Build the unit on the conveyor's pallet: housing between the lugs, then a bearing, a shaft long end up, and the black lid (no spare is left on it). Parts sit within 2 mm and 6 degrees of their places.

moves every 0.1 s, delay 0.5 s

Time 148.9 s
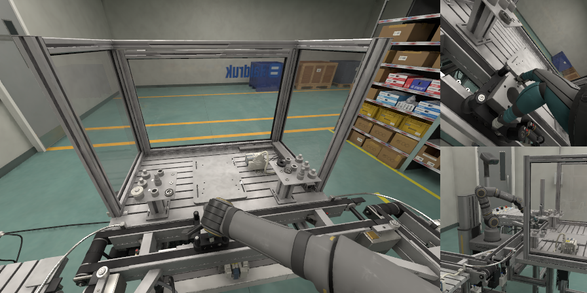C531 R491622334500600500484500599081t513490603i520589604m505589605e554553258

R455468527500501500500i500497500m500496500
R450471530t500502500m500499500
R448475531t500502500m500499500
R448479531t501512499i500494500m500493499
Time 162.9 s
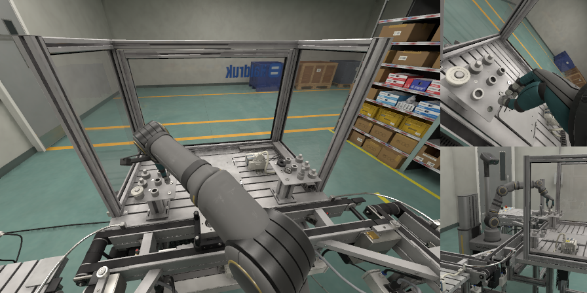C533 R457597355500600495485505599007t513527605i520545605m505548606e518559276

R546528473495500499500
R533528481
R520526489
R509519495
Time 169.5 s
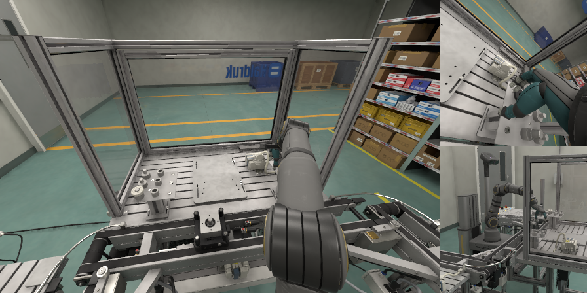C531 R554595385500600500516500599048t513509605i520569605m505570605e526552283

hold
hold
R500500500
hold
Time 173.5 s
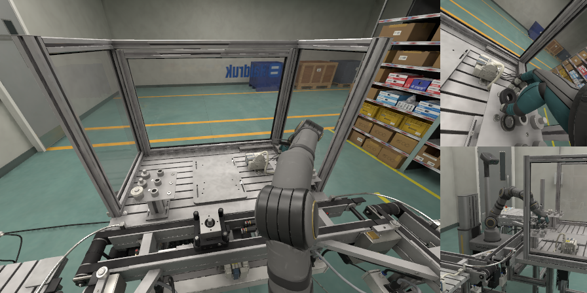C533 R562605389487599505524499597033t513516605i521561605m505562605e528563294

R446503457500489499500
R445503456500489498500
R445504455500489498500
R445506455499489498500
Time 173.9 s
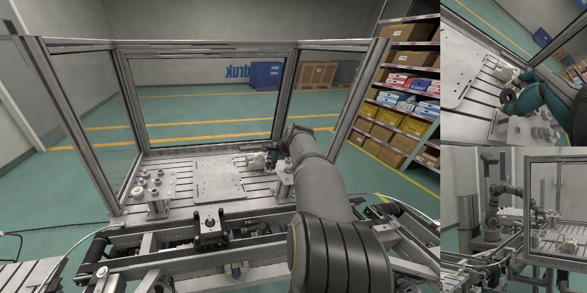C533 R547603377488599503516499599033t513516605i521561605m505562605e533556275

R446508455499489498500
R446509455498489498500t502509499
R446511456498489499500
R447513456498491499500
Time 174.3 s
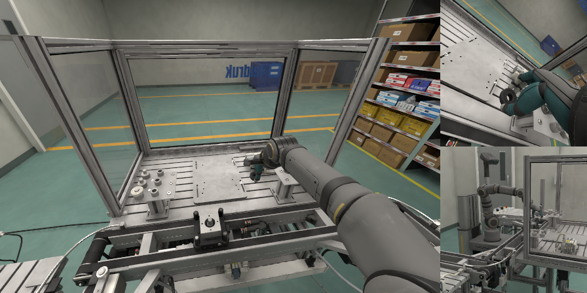C533 R530605363489599502504499600033t513516605i521561605m505562605e550557260

R448515458
R454517463499497500500
R465518472
R477518482e499499501
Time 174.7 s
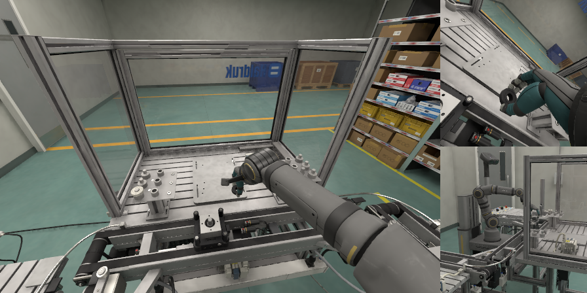C531 R512601351492600501492499600033t513516605i521561605m505562605e553553255

R489514491
R495509496t500509498
hold
hold
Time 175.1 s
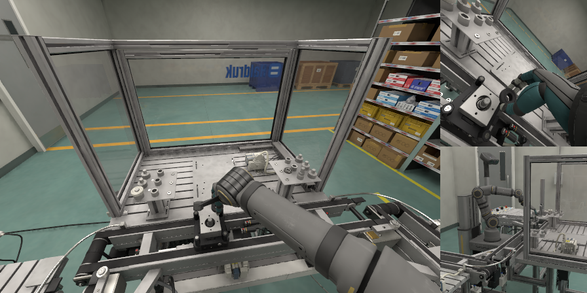C531 R495606338493600500486499599033t514516605i521561605m505562605e554554252

hold
hold
hold
R501501502499499500500
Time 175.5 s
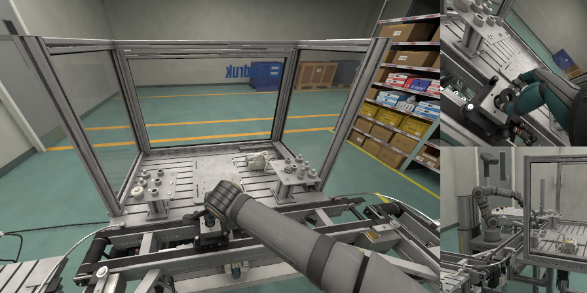C531 R491610335492600499486500599033t514516605i521561605m505562605e554554252

R501503502
R501505502
R501506501
R501507501
R500507500
R500507500
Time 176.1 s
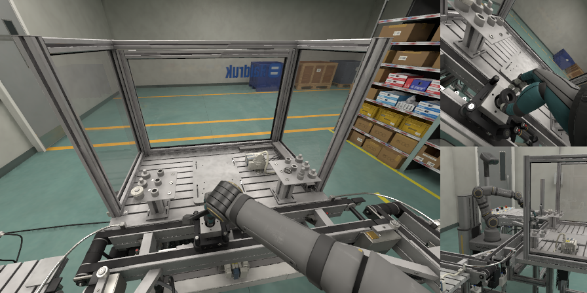C531 R491610335492600498485500599033t514516604i521561605m505562605e554554252

R500507500
R500507501
R501506501
R502504501
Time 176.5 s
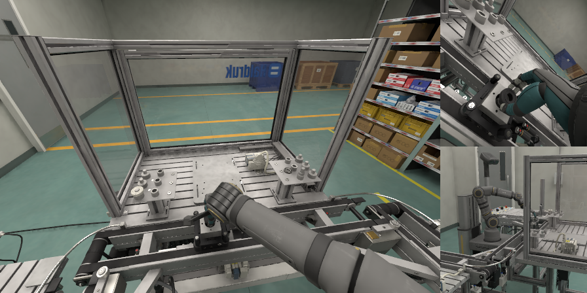C531 R491612335492600498485501599033t514516604i521561605m505562605e553554252

R502503501500500497500
R500502501501500495500
R498503501501500493500
R498503501501500494500t499509499
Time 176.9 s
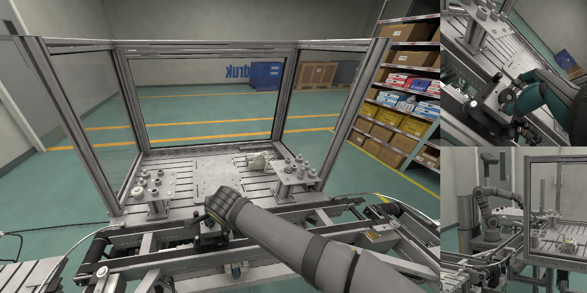C531 R491615335492600498485501599033t513516604i521561605m505562605e553554252

hold
R499501500500500498500
hold
hold
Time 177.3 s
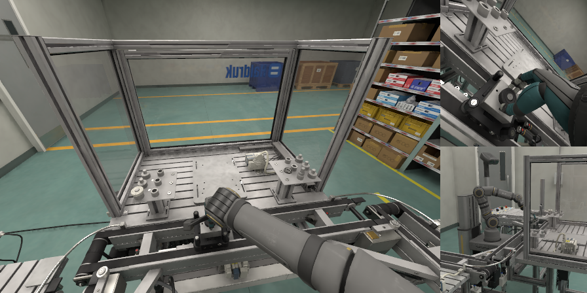C531 R491616335495600499485501599033t514516604i521561605m505562605e552553253

hold
Rt501507499i499497500m500496499
Rt500503500i500499500m500499500
Rt500499500i500501500m500501500
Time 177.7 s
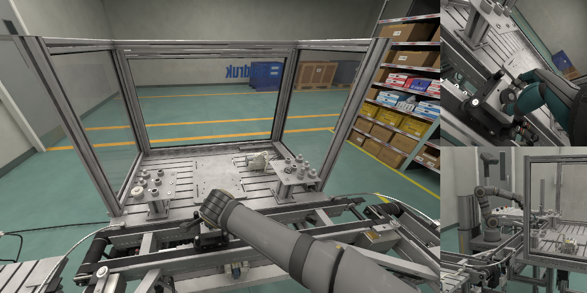C531 R491616335500600499485501599033t512516605i521561605m505562605e550553253

Rt500499500i500501500m500501500
Rt500498500i500502500m500502500
Rt500498500i500503500m500502500
Rt500495500i500505500m500505500
Ri500505500m500507500
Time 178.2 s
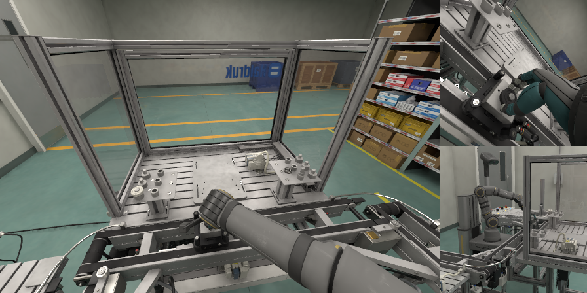C531 R491616334500600499485501599034t512516605i520562606m505563605e550553253

hold
Rm500504500
Ri499501500
Rt501500500
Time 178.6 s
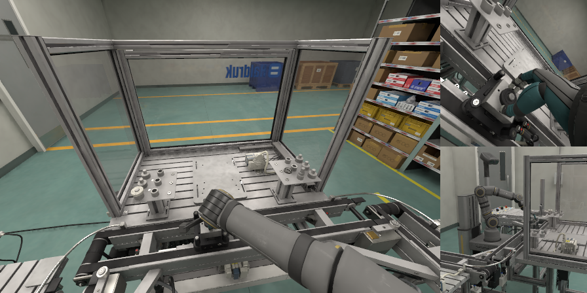C531 R491616334500600499485501599039t512513605i521565605m505565605e550553253

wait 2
R501491501m500500499
R502481501m500499500
R507467500m500498500
R513457498
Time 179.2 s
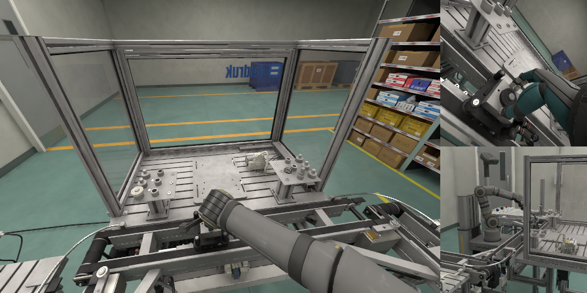C531 R491616334500600499485501599048t513509605i520569605m505572605e550553253

R524451495
R533451492m500499500
R539456490e526515484
R540464490
R533474492
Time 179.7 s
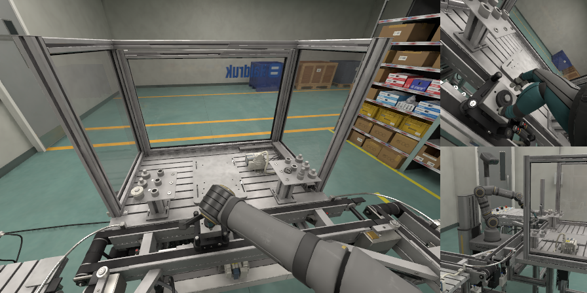C531 R491612334500600499485501599048t513509605i520569605m505571605e551553253

R524483495
R514491498
hold
hold
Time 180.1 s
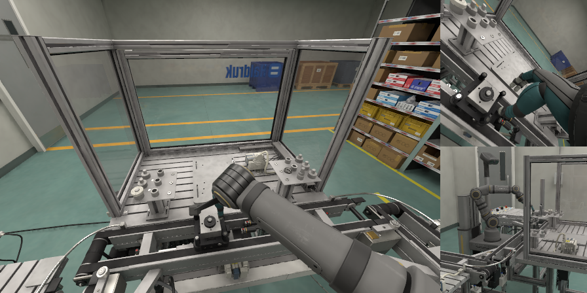C531 R500597332500600499485501599047t513509605i520569605m505569605e558557248

hold
R500499501
hold
hold
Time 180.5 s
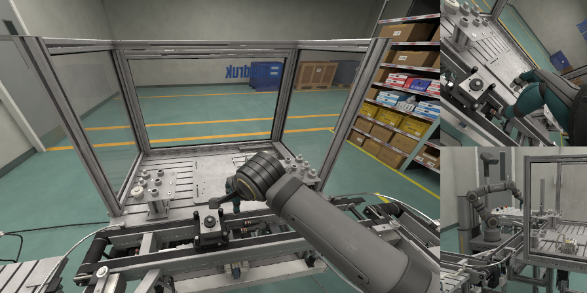C531 R509590330500600499485501599047t513509605i520569605m505569605e563560245

hold
hold
hold
hold
hold
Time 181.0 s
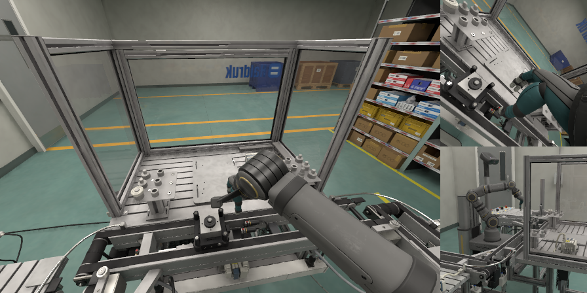C531 R509589330500600499485501599047t513509605i520569605m505569605e563560244

hold
hold
hold
hold
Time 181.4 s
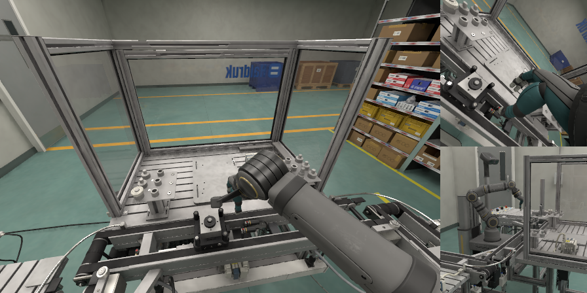C531 R509589330500600499485501599047t513509605i520569605m505569605e563560245

hold
hold
hold
hold
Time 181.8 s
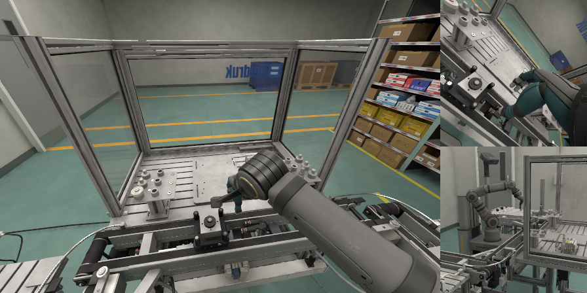C531 R509589330500600499485501599047t513509605i520569605m505569605e563560245

done
